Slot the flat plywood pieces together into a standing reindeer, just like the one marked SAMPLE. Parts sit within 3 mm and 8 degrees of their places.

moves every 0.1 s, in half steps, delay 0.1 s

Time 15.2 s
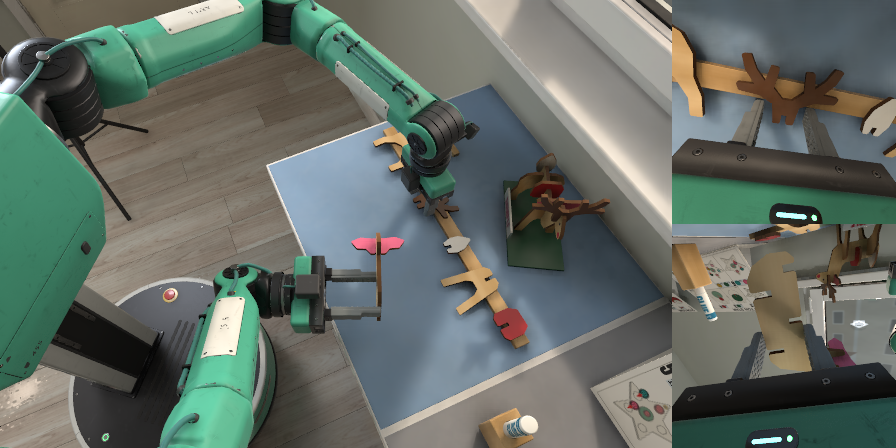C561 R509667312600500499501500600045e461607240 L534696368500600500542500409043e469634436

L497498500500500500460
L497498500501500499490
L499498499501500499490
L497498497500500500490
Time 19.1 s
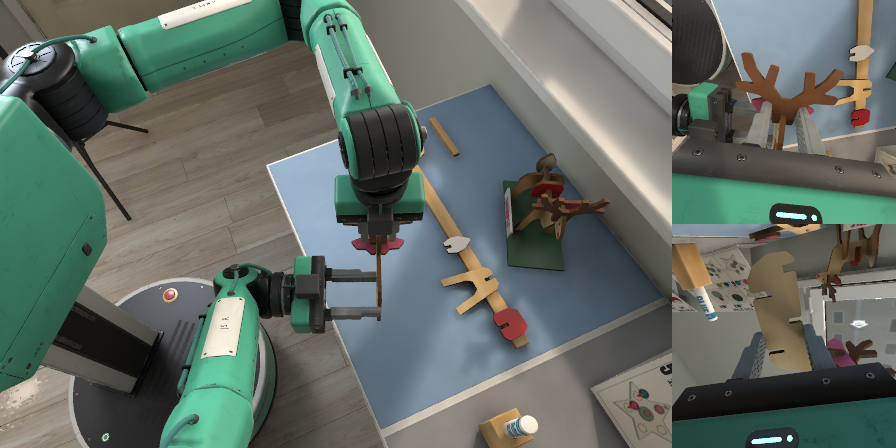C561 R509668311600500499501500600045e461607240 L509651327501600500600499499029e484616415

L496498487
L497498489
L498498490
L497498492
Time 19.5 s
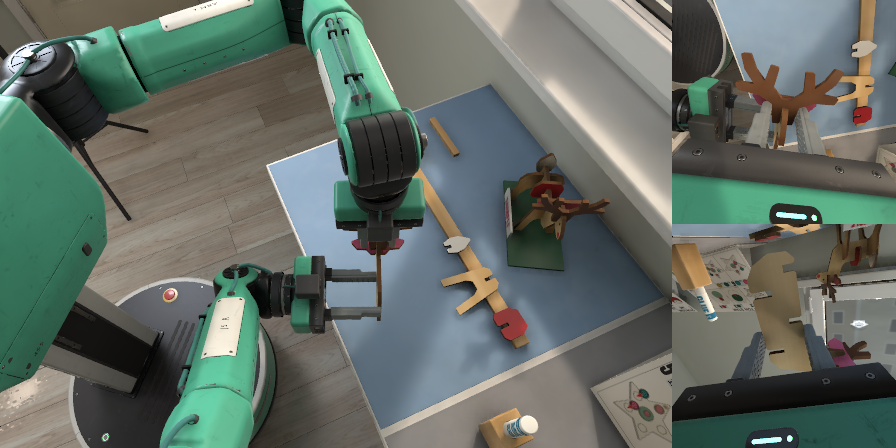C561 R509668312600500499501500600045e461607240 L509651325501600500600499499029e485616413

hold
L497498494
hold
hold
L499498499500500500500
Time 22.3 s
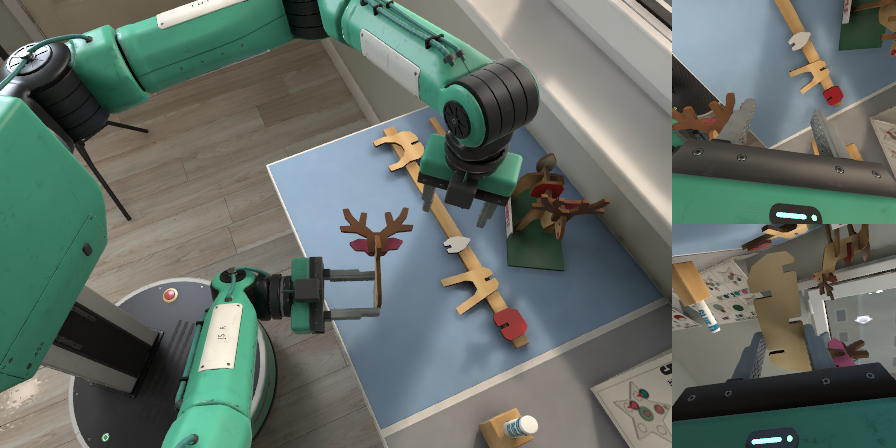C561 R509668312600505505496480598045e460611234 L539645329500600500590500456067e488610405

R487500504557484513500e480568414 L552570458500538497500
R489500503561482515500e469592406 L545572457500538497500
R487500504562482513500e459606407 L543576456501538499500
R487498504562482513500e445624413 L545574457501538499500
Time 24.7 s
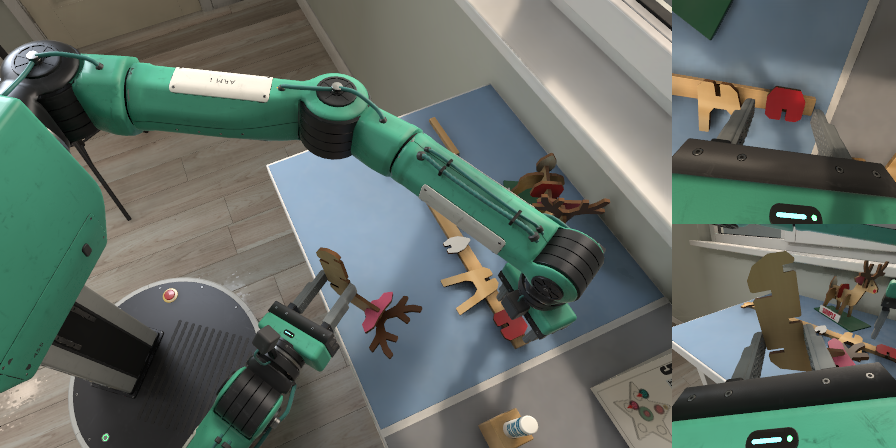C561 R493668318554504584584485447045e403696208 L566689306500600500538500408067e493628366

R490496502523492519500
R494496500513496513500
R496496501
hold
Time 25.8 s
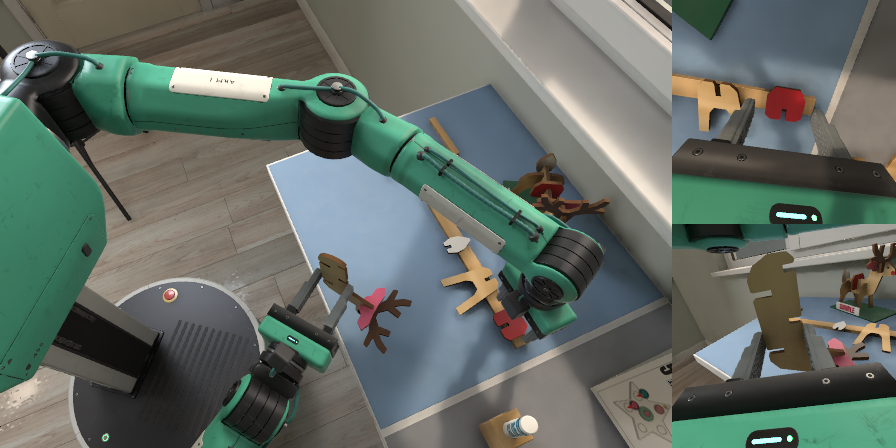C561 R492667319550500586586499450045e403695207 L566689306500600500539500408067e493628366

L496500501
L491510497500502500500
L489520495
L491524494
R497498500 L494522497501500499500
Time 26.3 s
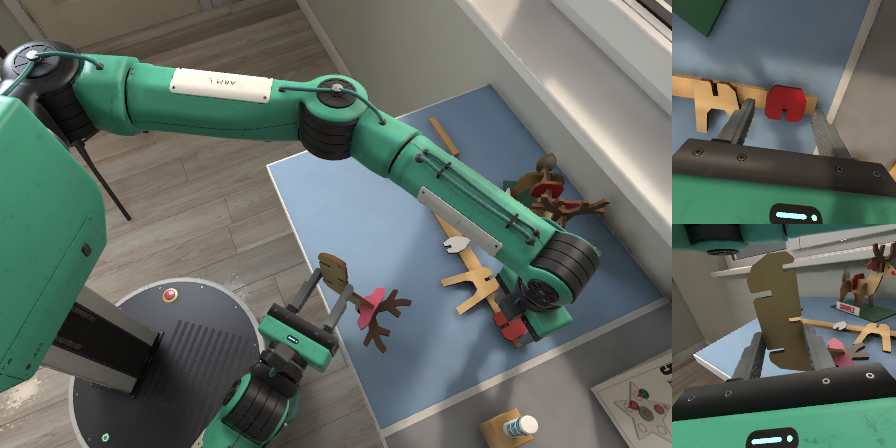C561 R492667319550500586586499450045e403695207 L565692305500600500538500407067e493630366

L497514500
L497506500
hold
L497500500
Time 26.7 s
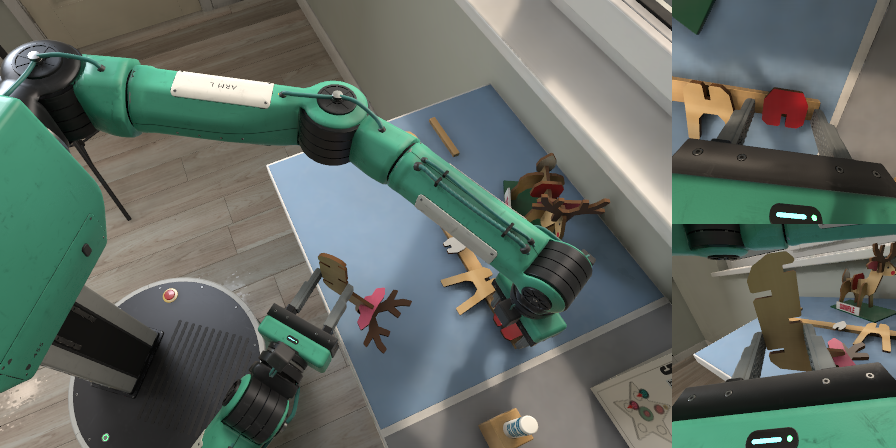C561 R492667319550500586586499450045e403695207 L564695305500600500538500407067e493631366

L497498500500500500460
L496498501500500500460
L496496501500500500460
L499498501500500500490
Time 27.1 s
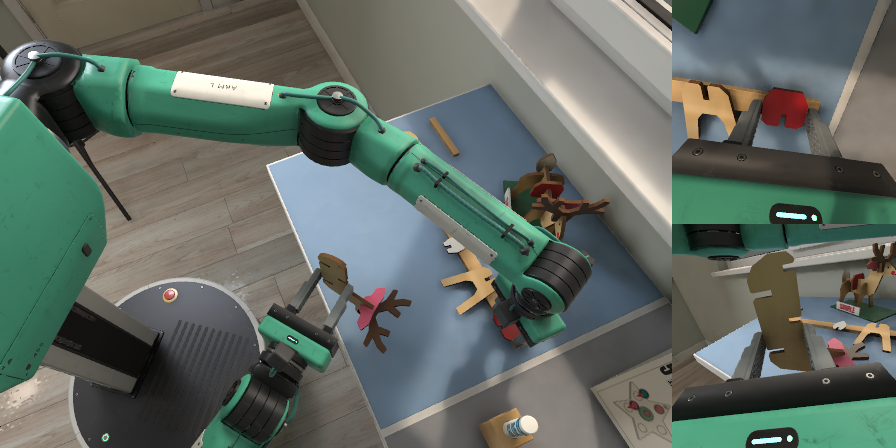C561 R492667319550500586586499450045e403695207 L564695305500600500538500407049e493631366

L497498500500500500490
L497498500500500500490
hold
hold
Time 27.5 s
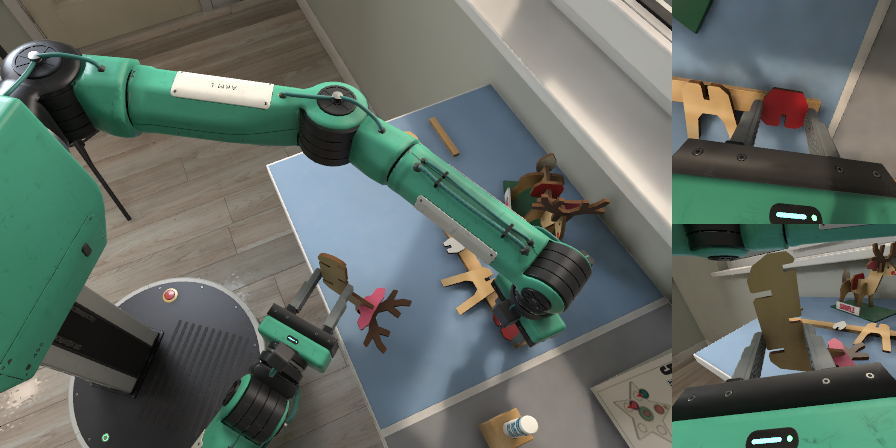C561 R492667319550500586586499450045e403695207 L564695305500600500538500407049e493631365

hold
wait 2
L493474502
L486450500500504500500
L463438501499518499500e508474538
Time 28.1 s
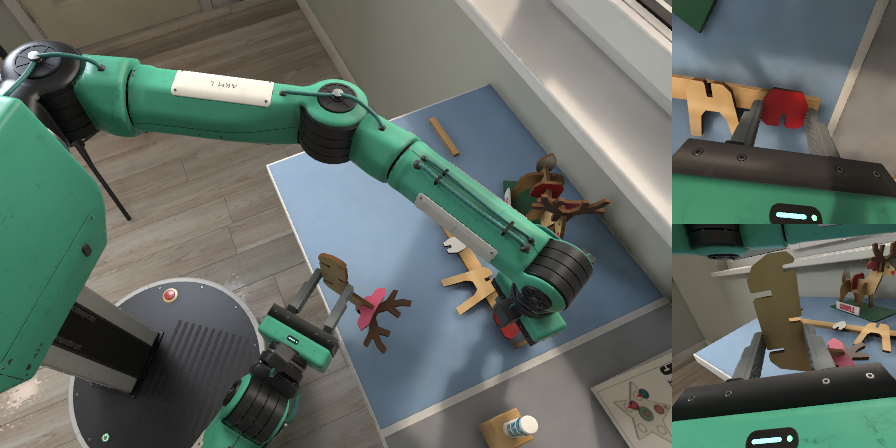C561 R492667319550500586586499450045e403695207 L564691305500600500537500407049e493629368

L439444502500530500500e502472561
L425450505500536500500
L418458504499536501500
L415462504499536501500
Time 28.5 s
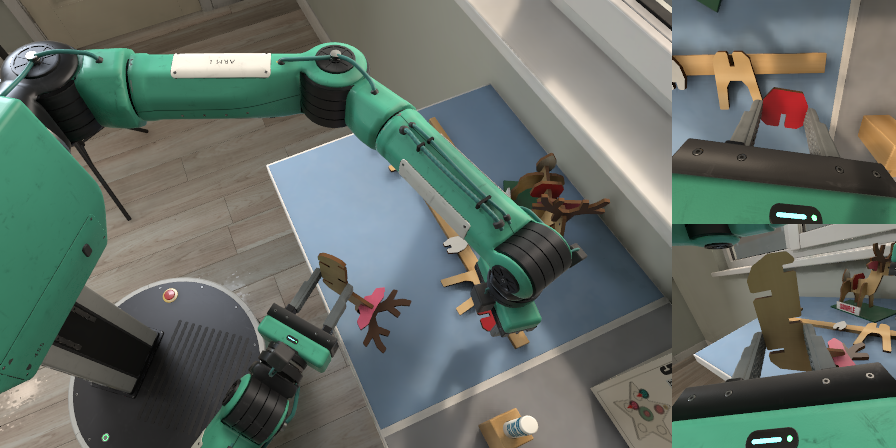C561 R492667319550500586586499450045e403696207 L549680306502600500513499401049e493625382

L417462503501536501500
L415460501501538501500
L415462501499538501500e493484538
L414462503499538501500
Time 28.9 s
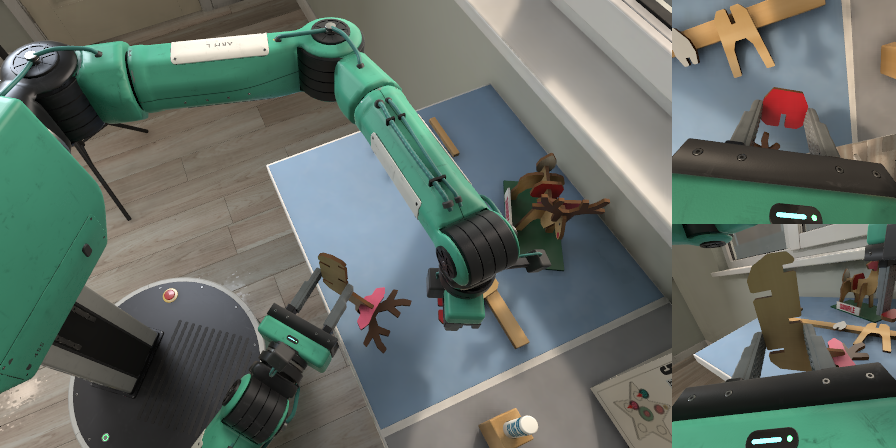C561 R492667319550500586586499450045e403695207 L532673306502600499486499401049e492622392

L415460504501536501500
L417462503501536501500
L418464504500536500500
L424470507499532501500
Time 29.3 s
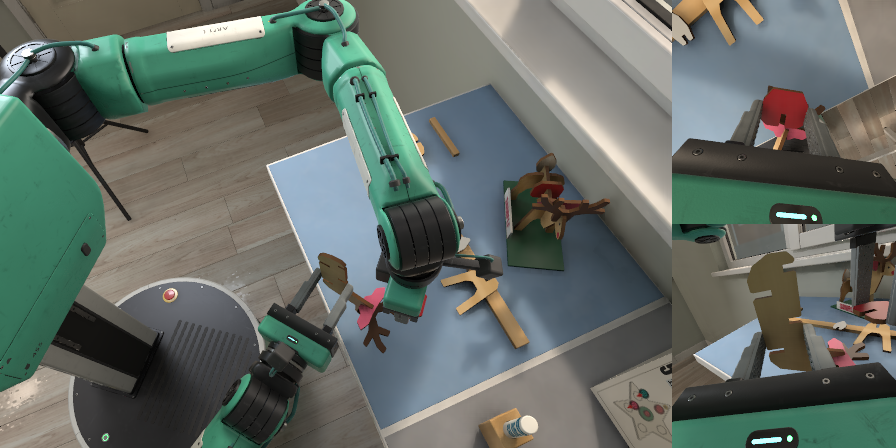C561 R492668319550500586586499450045e403695207 L515665307502600499461500408049e491619399

L432478512499526501500
L446488515501516501500e495492520
L461494515
L477496509
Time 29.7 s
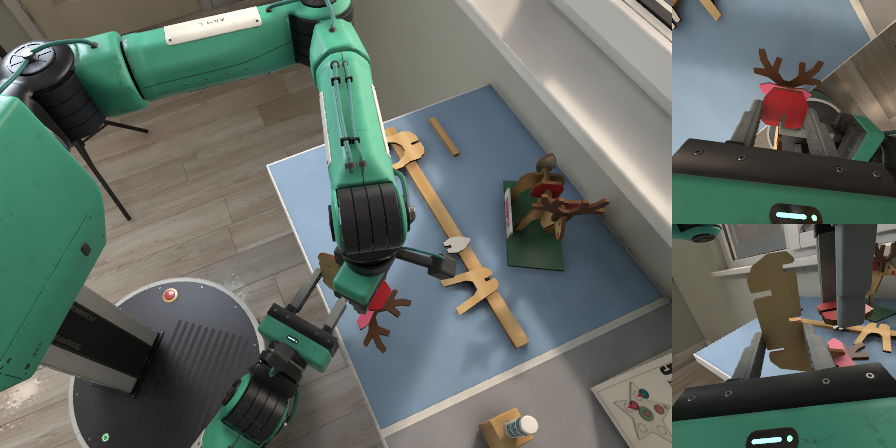C561 R492668319550500586586499450045e403695207 L504662310502600499449500414049e489617403

hold
hold
hold
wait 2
L494498503
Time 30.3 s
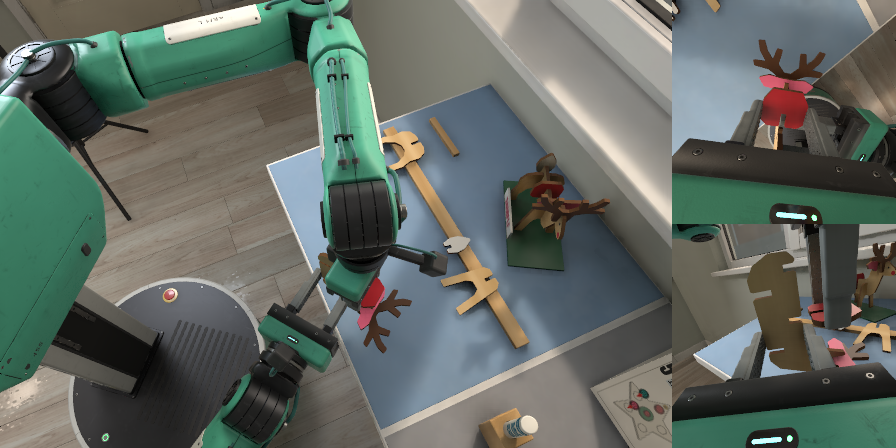C561 R492667319550500586586499450045e403695207 L503662311501600499450500414049e489617404

L490500504497502500500
L489500503
L489498503
L489498503
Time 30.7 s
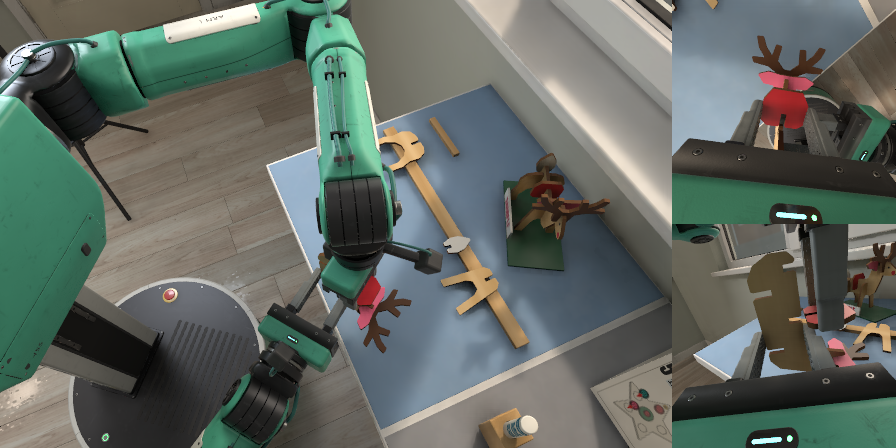C561 R492667319550500586586499450045e403695207 L501662312501600498449499414049e489618405

L489498506
L489498506
L489498506
L487498504
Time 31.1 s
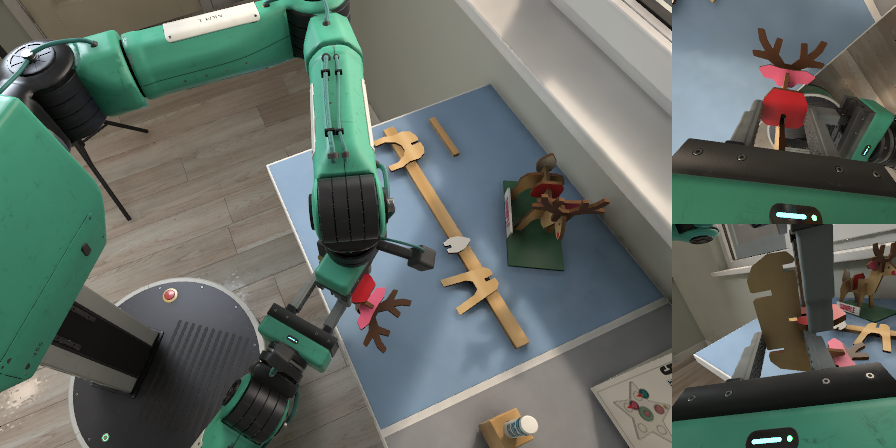C561 R492667319550500586586499450045e403695207 L499662313501600498449499414049e488618407

L487498504
L489498506
L490498504
L490498504
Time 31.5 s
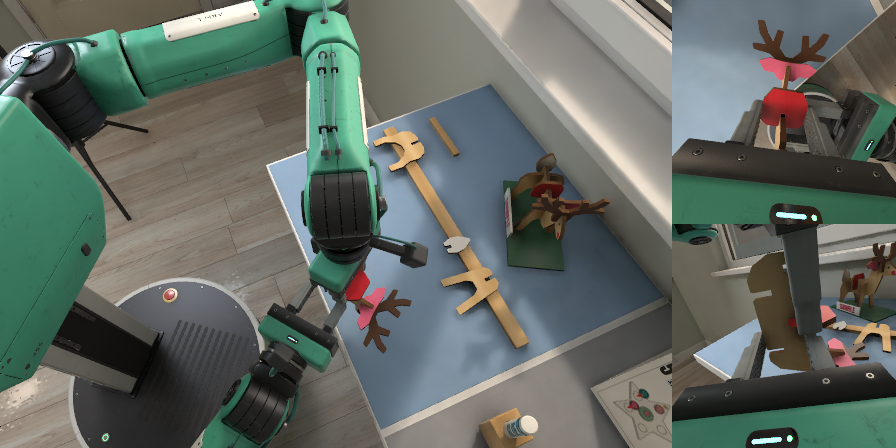C561 R492667319550500586586499450045e403695207 L497662314501600498449499414049e488618408

L489498506
L487498504
L487498504
L487498504
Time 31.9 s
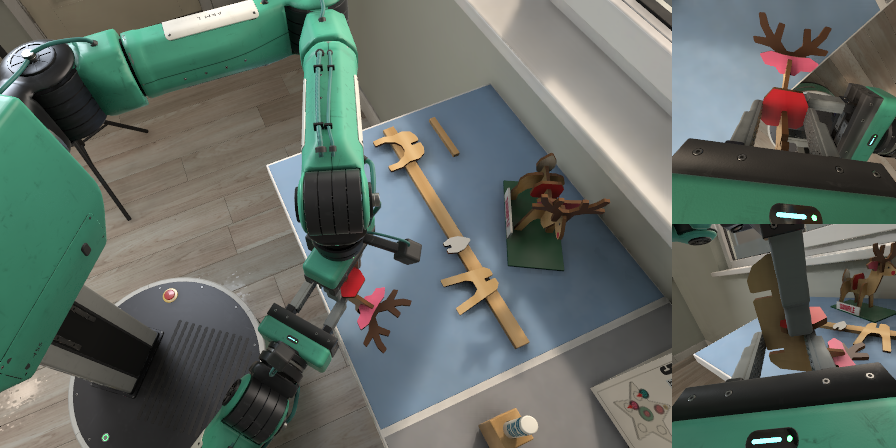C561 R492667319550500586586499450045e403695207 L496662315501600498449499414049e487618409

L487498504
L490498504
L492498503
hold
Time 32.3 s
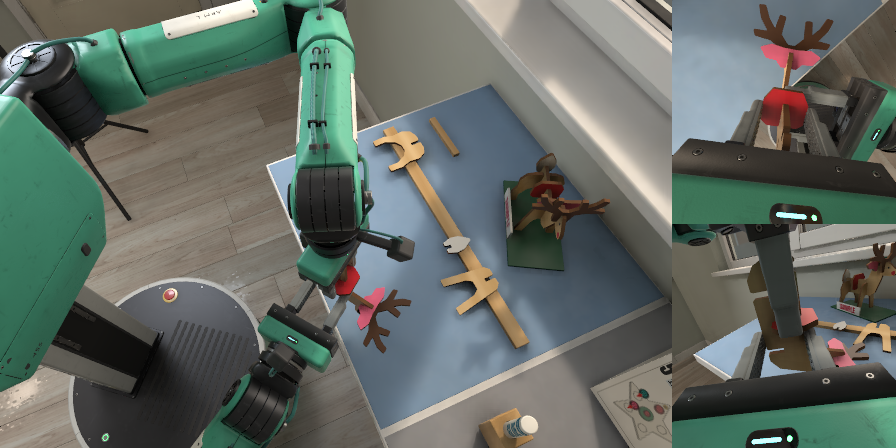C561 R492667319550500587587499450045e403695207 L494662316501600498449499414049e487618410

hold
R500498500500500500500
hold
hold
L494498500500500500515
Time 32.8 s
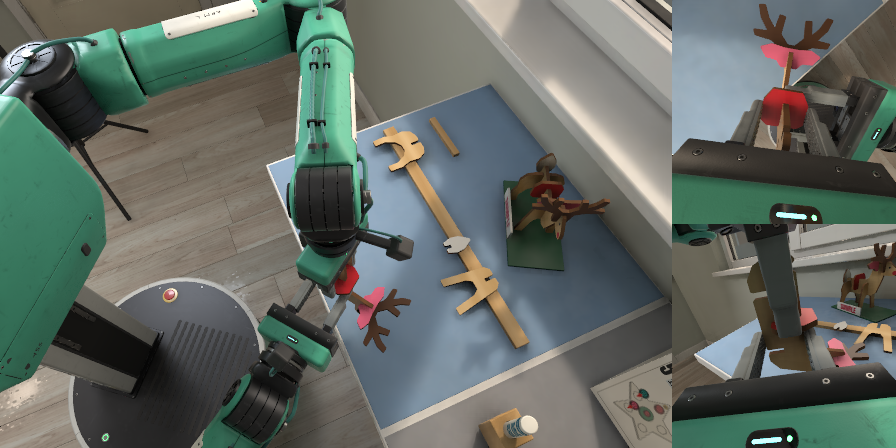C561 R492667319550500587587499450045e403695206 L494662316501600498449499414049e487618410

L494498500500500500512
L497498500
hold
L501496499
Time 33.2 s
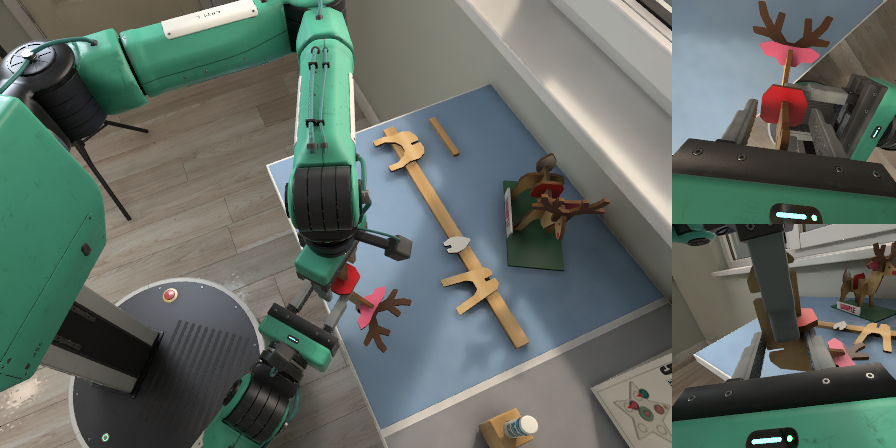C561 R492667319550500587587499450045e404695207 L493662316501600498449499414061e487618410

L510480493
L525466488
L554468496500490500500
L577482510500480500500
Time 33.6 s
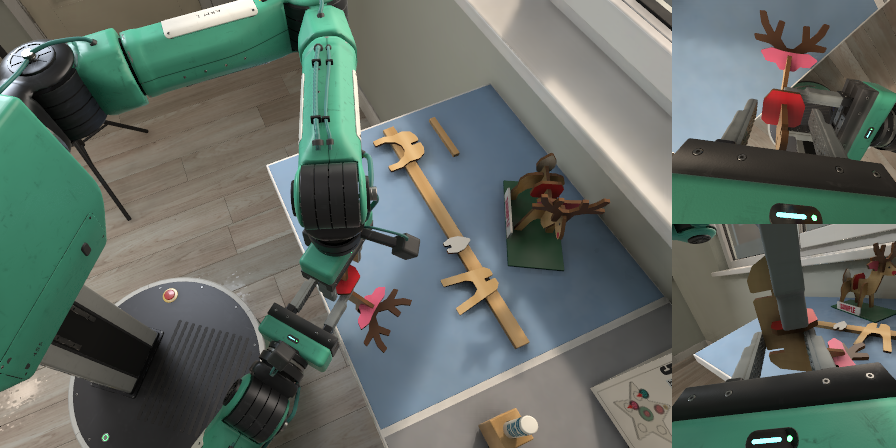C561 R492667319550500587587499450045e404695207 L498658315501600498449499414061e487616408

R497498500 L585492530501472501500e499494507
L583500547501464501488e495496517
L576510551501462499500e492502520
L573522551501462499500e492508520
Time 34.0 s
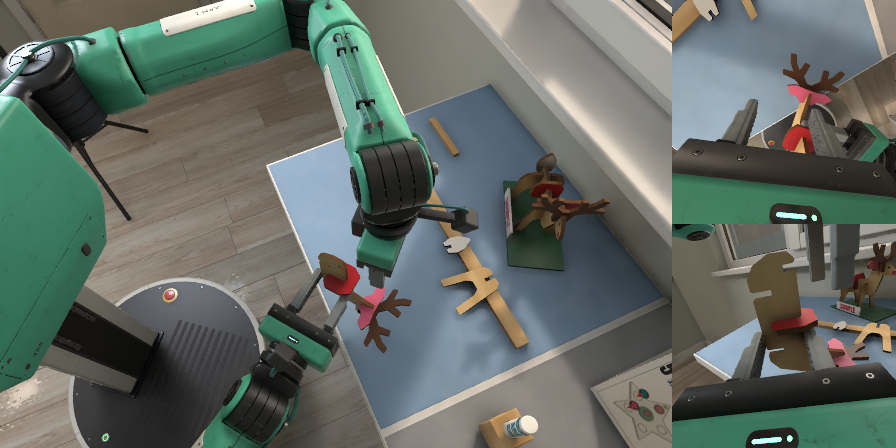C561 R492668319550500587587499450045e403695207 L515657322500600499470499405049e486616411

L570536548501462499500
L567548546500460500500
L560556542500462500500
L554560539503462500500
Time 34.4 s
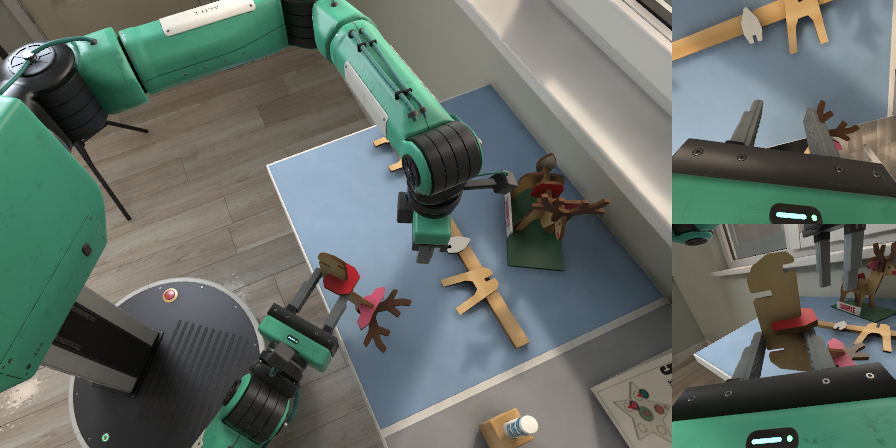C561 R492667319550500587587499450045e403696207 L530666332500600499498499400049e485620414

L553562537501462499500
L551564536500462500500
L543558530500468500500e501520493
L534550522501474499500
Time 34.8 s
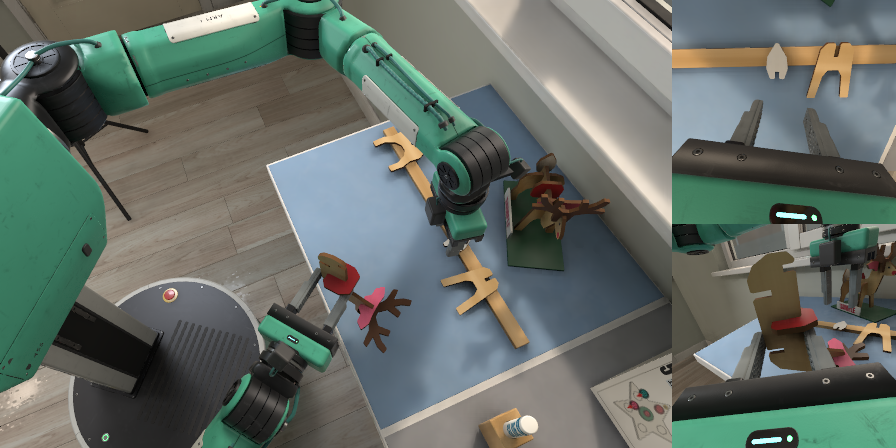C561 R492667319550500587587499450045e403695207 L542680340499600500526500403049e484625414

L521542515501482499500
L510534507
L503518503
hold
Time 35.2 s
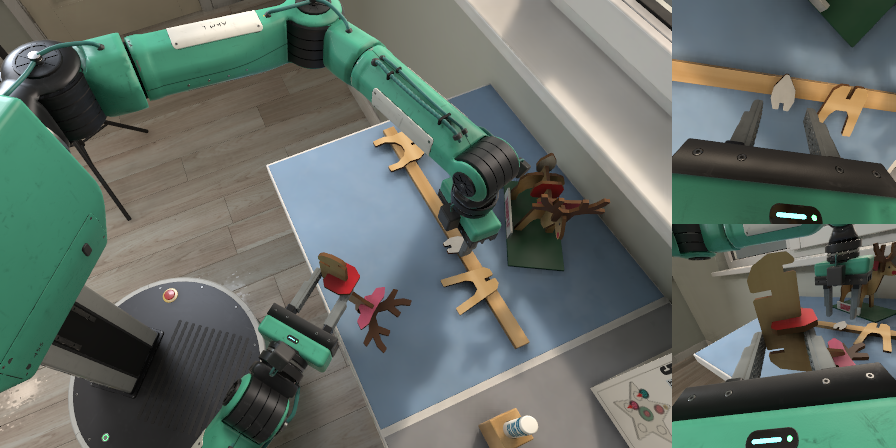C561 R492668319550500587587499450045e403695207 L546689342499600500536500407049e485628413

hold
hold
hold
L500512503
L504526507499502499500
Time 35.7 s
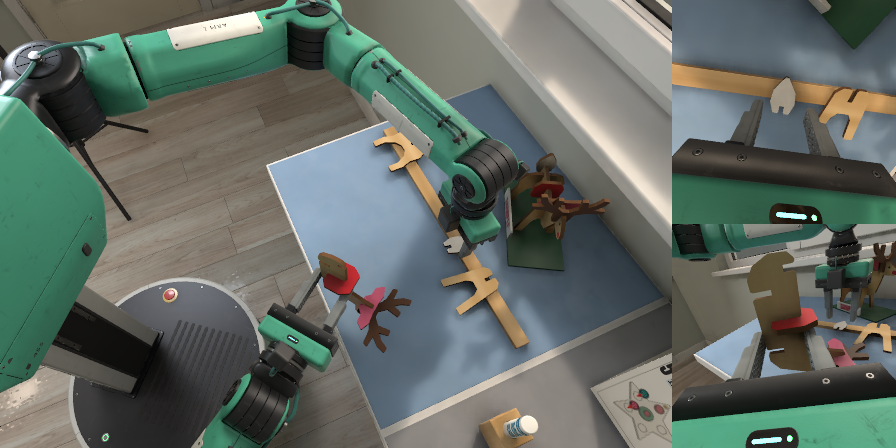C561 R492667319550500587587499450045e403695207 L547689343499600500536500407049e484629413

L503528506
L500522503
L499514499
L499508499501500499500
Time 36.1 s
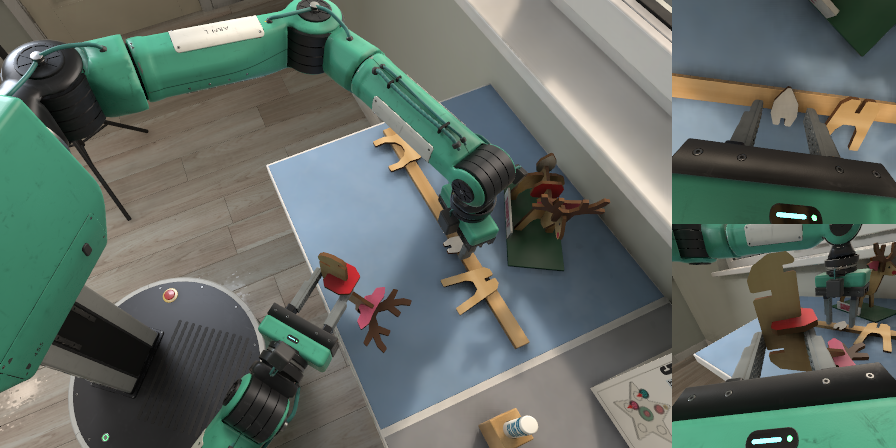C561 R492668319550500587587499450045e403695207 L548695344500600499535499406049e484631413

hold
L496500499
hold
L497498500500500500460
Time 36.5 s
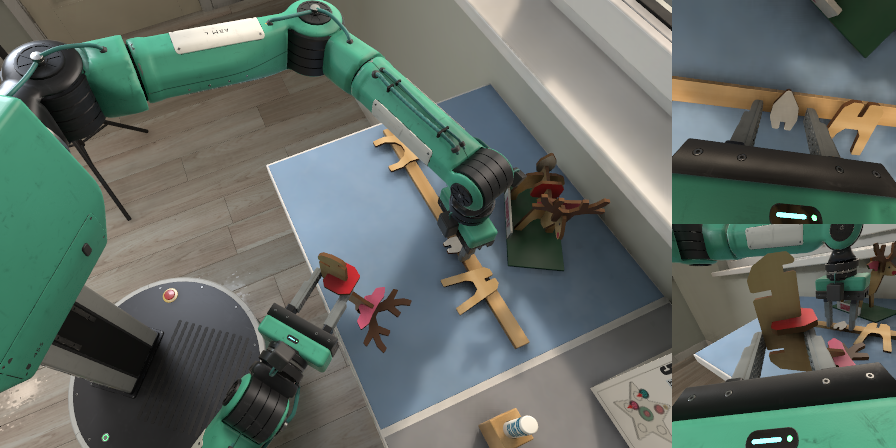C561 R492667319550500587587499450045e403695207 L548696343500600500535500406049e484631413

L499498499500500500460
L499498499500500500466
hold
hold
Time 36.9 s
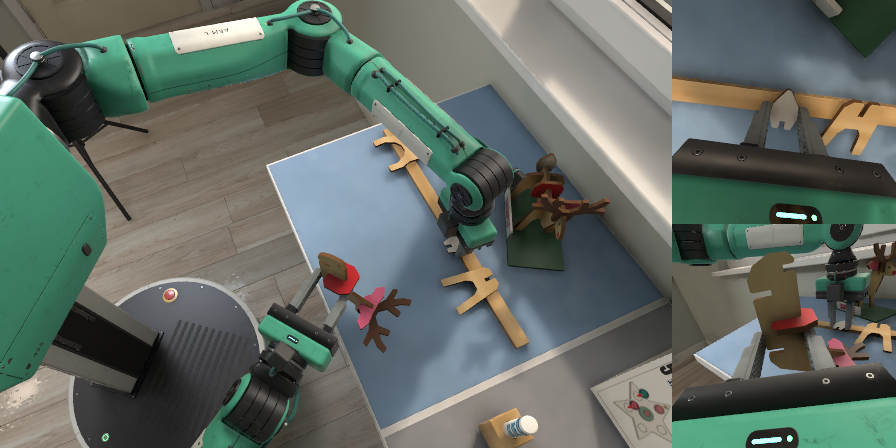C561 R492667319550500587587499450045e403695207 L548696344500600500535500406031e484631413

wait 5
L496476496
L490452490500504500500
L477434478500516500500e506470497
L460432464500528500500
